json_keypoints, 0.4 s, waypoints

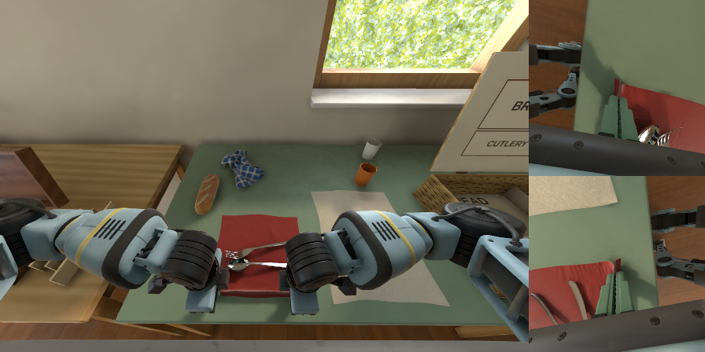R 296 -76 18, 0 -1 -100, -100 0 0, 2. L 298 122 18, -1 0 -100, 100 1 -1, 2. Base. Head 0 45. Camera 188 0 531, 71 0 -70, 0 -100 0
{"right": {"points": [296.3, -75.3, 138.4, 306.7, -75.9, 18.3, 284.9, -76.0, 18.4]}, "left": {"points": [299.2, 122.2, 138.0, 309.0, 122.2, 18.0, 287.4, 122.0, 18.1]}, "base": [0.0, 0.0, 0.000], "head": [0.002, 0.782]}

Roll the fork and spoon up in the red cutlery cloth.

{"right": {"points": [296.6, -75.2, 138.4, 318.7, -75.8, 18.2, 273.0, -76.0, 18.5]}, "left": {"points": [299.5, 122.3, 137.7, 308.4, 122.3, 17.6, 288.4, 122.2, 17.8]}, "head": [0.002, 0.784]}
